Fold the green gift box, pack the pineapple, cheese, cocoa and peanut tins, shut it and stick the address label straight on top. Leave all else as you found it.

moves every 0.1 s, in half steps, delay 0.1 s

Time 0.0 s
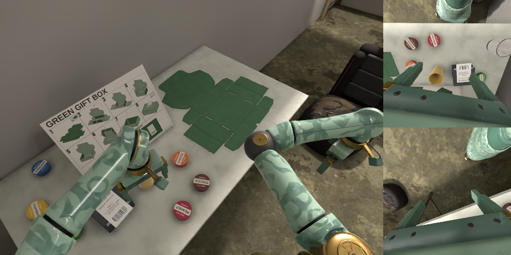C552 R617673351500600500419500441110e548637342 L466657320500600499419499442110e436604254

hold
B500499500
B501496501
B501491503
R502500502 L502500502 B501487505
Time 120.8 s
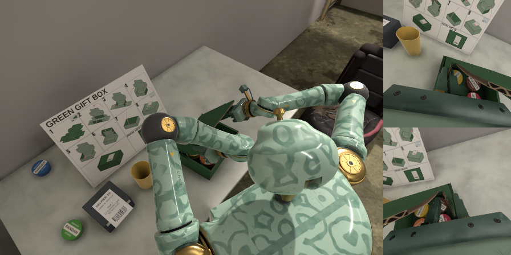C552 R531686421435561545560504580030e638639397 L501687374433561542550496586002e478612339

hold
R515490488
R535474474502498502500
R557466489502498504500
R571466526500500502515
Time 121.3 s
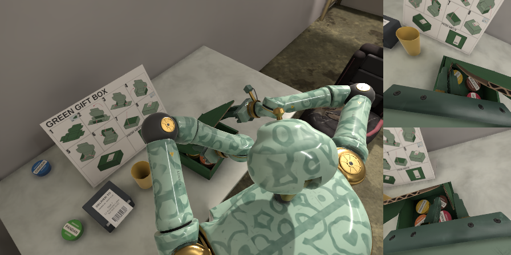C552 R536682418434560545559504581030e642638395 L501687374433561542550496586002e478612339

R559476537485498508500
R529482521464496520500
R507484507451494528500
R500484502445494527500
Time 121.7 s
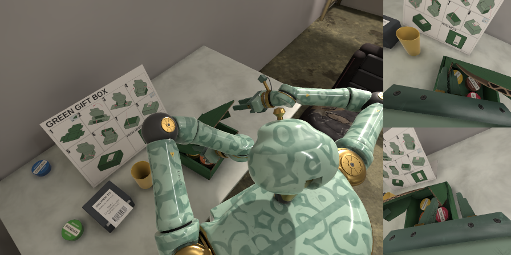C552 R546678424427560533556524579045e655640386 L501687374433561542550496586002e478612339

R500482500441494525500
R500484498440494521500
R498484498440492517500
R498484496441490515500
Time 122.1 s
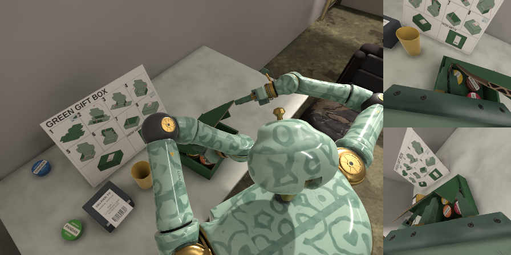C552 R546675424418556508547560565045e655641385 L501687374433561542550496586002e478612339

R498482496439490511500
R498482496438488507500e465498528
R498484496438486503500
R498484496440486501500
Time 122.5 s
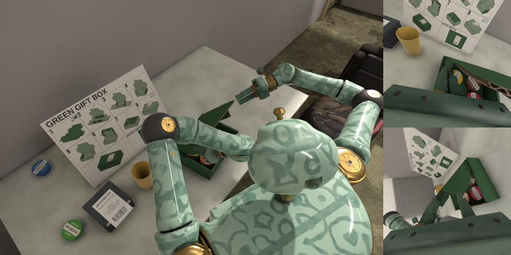C552 R545671424414546478538586534045e649642390 L501687374433561542550496586002e478612339

R497486494441484497500
R497486494441482495500
R497486494443480491500
R497486494442478489500
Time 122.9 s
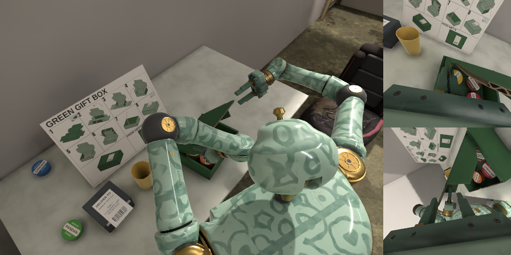C552 R545668423420529447538592492045e639643397 L501687374433561542550496586002e479612339

R497486494444476484500
R497486494446474482500
R497486492449472480500
R497486492451470479500 L500500500500500500500
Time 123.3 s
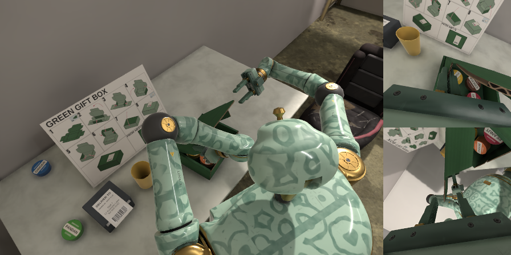C552 R544665422432514428551580467045e623645403 L501687374433561542550496586002e479612339

R497490494464476484500
R498494496483488492500
R500498498496498498500
hold
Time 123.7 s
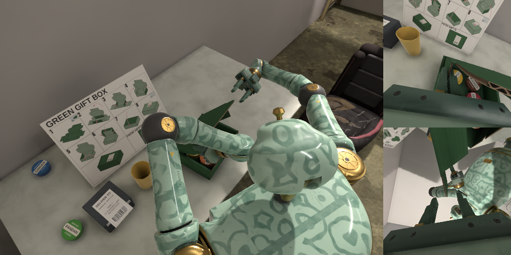C552 R544663422445500416565563458045e609648406 L501687374433562542550496586002e479612339

hold
R492498487500498500500
R480496470498498496500e514484498
R473494459
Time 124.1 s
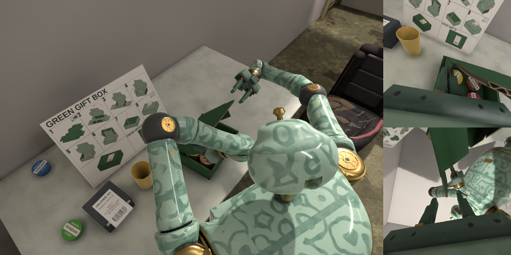C552 R543663421445500416565563458045e610648406 L501687374433561542550496586002e479612339

R473496457
R480498468
hold
hold
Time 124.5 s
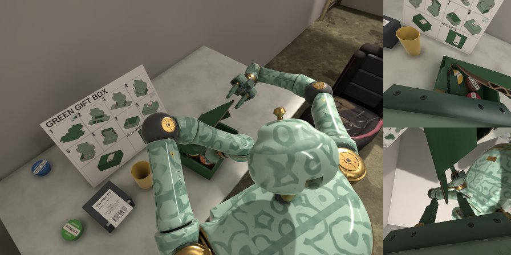C552 R538662412446500416566562457045e614645405 L501687374433561542550496586002e479612339

R500500500500500500460
R500500498500500500460
R500500498500500500460
R500498500500500500485
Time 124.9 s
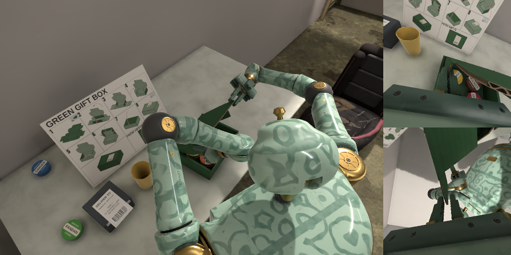C552 R537662412446500416566562457003e614645405 L501687374433561542550496586002e479612339

hold
R502500500
hold
hold
L500500500500500498527
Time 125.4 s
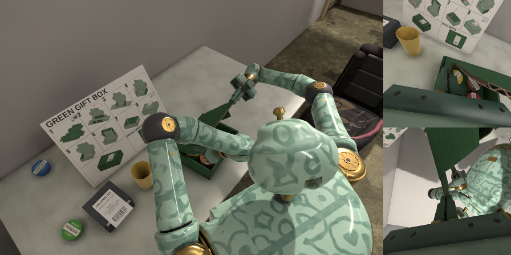C552 R537662412446500416566562457002e614645405 L501687374433561542550496586002e479612339

hold
hold
hold
L505496495
L526482485500498502500
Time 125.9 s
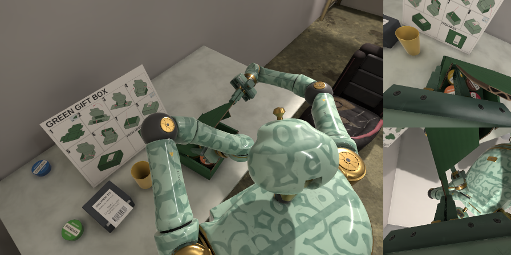C552 R537662412446500416566562457002e614645405 L501687374434562542550495586029e478612339

L543470469
L528468442493498489500
R504502498502500500500 L499470426481500474500
R509510491507500507500 L476474436470500463500
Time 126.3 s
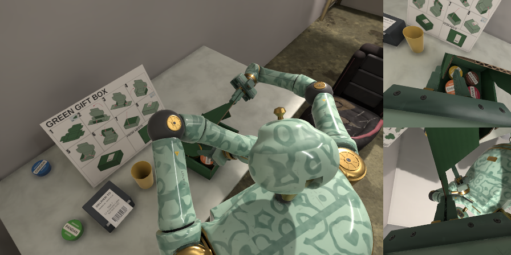C552 R538662412446500416566562457002e614645405 L507682367435564540549496587029e481609338

R516520486510500515500 L469478457461500460500
R522528483512500517500 L459480477457500461500
R524530483512500517500 L451484494457500461500
R520528486512500519500 L448496520459500460500
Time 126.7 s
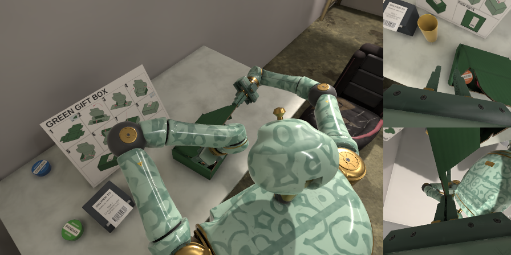C552 R541666410446500416560570461002e619647404 L501677357456588520550505587029e457611328

R519528488514500518500 L453510544459500460540
R519528488514498518500 L461522565461498462540
R517528490512500517500 L471532576468498464540
R515526490512500519500 L481540583474500469522
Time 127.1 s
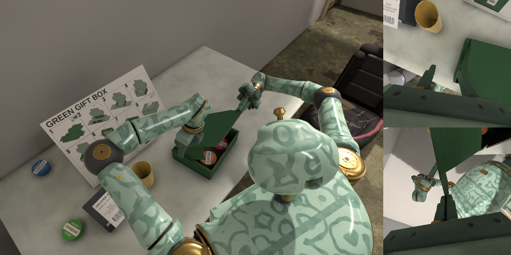C552 R545671407446500416550580467002e623650403 L492678364481598494552515584053e445620323

R513524490512500519500 L490544586483500476500
R511522493512500519500 L496546589494498485500
R511522493514500518500 L498548587505498495500
R509518493514500518500 L502550586521500506500
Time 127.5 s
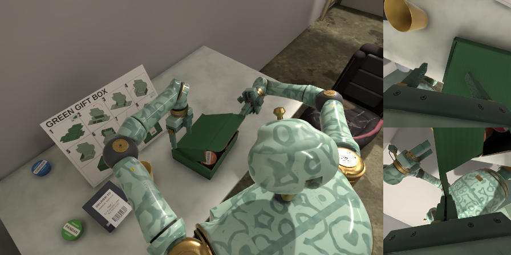C552 R548676405446500416539588474002e626653402 L488686382503597476555518582090e453629333

R507518495512500519500 L506552588532500514500
R505516495512500519500 L508550588539500520500
R505514495512500519500 L509550579539502522500
R504514496512500519500 L508552547524502513500
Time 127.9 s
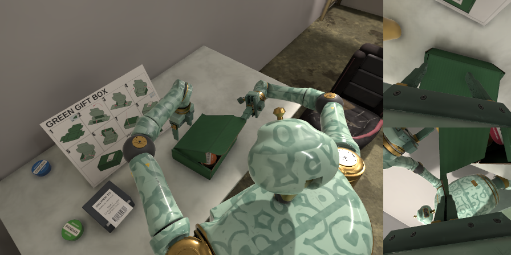C552 R550681404446500416525596484002e627656401 L489699403497600495554506584090e462637339

R504512498514500520500 L504552516511500505500
R502512498514500520500e500502500 L502544502
R502512498514502520500 L502532500502500502500
R502516498520502530500 L502518500
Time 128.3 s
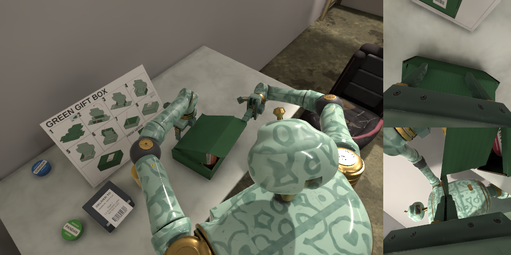C552 R551684404446500416511599493002e627657401 L489710409492600505554500584090e464643341

R500522500525500539500
R498524500527500543500
R498524502529502543500
R496524502529502543500
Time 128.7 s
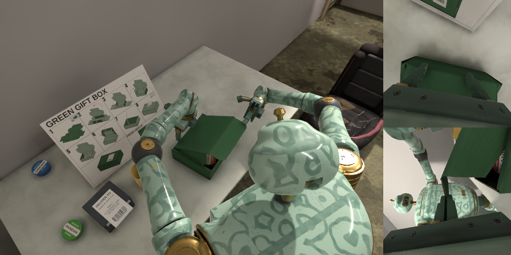C552 R551688403446500416485598509002e627661401 L489710409491599505554501584089e465644341

R495522505527502543500
R493522505527502543500
R491522507529502543500
R489520507529502545500
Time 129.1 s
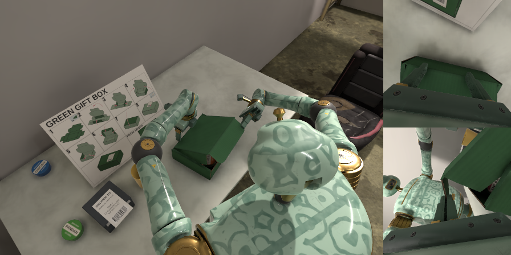C552 R550693404446500416455585528002e624665400 L489710409491599505554501584089e465644341

R489520507527502543500e480512502
R487518508527502543500
R487514508525502539500
R493508505515500524500
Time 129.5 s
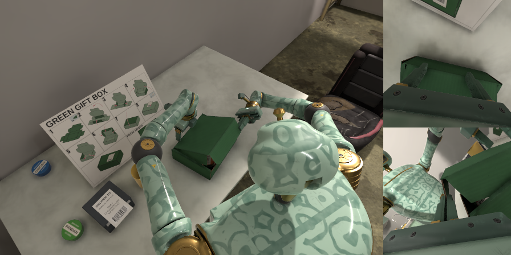C552 R548697405446500416434563542002e620668400 L489710409491599505554501584089e465644341

hold
hold
R500498500502504502507 L502514502
R500500500506516497500 L502516502502502500500
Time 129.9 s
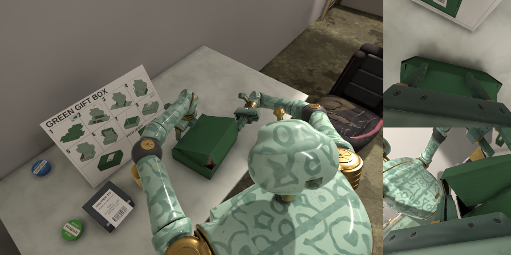C552 R547699406446500416426549547002e618670400 L489710409491599505554501584089e465644341

R500502500511528493500 L504518504
R500502502515534492500
R498502504517534494507 L504518504502502498500
R498502504517534494500
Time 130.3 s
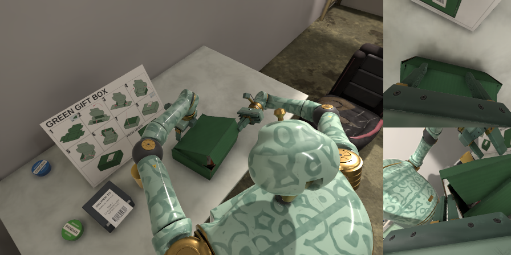C552 R547699406433509426438548562005e630668397 L490710409491599505554501584090e465644341

R498504504517534494507
R498502504518534496500
R500504504518534496507
R500502504515534494500
